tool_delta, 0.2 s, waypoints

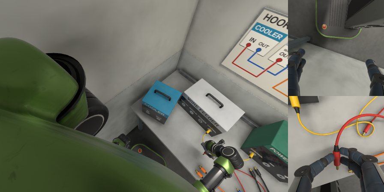R 422 859 57, 19 98 -7, 55 -16 -82, 9, tips 0 -11 144, 12 15 146, -12 14 147. L -179 1064 54, -1 100 -2, -54 -2 -84, 126, tips 0 75 145, 12 -74 147, -12 -74 147. Base. Head 32 61. Camera 1829, 0 87 48, 100 0 0

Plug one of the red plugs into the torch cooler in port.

R491474493500504476491t500528484i500476489m500474487 L500500500500500500500 B500500500
